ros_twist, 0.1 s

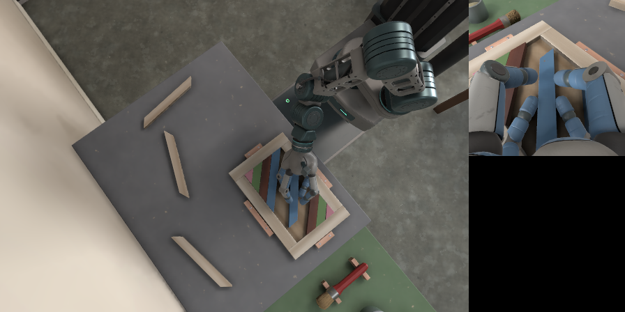R 496 208 894, 54 62 -57, 26 -76 -59, 42, tips 0 -30 156, 26 0 155, 0 30 157, -31 0 157. Base. Camera 682 138 1878, -11 -14 -98, -79 61 0

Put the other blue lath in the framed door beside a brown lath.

twist: {linear: {x: -0.021, y: -0.034, z: 0.014}, angular: {x: 0.23, y: 0.45, z: 0.01}}
gripper: {position: 0.054}
thumb: {thumb_x: 0.000, thumb_y: 0.000, thumb_z: 0.000}
index: {index_x: 0.000, index_y: 0.000, index_z: 0.000}
middle: {middle_x: 0.000, middle_y: 0.000, middle_z: 0.000}
ring: {ring_x: 0.000, ring_y: 0.000, ring_z: 0.000}
cmd_vel: {linear: {x: 0.000, y: 0.000}, angular: {z: 0.00}}
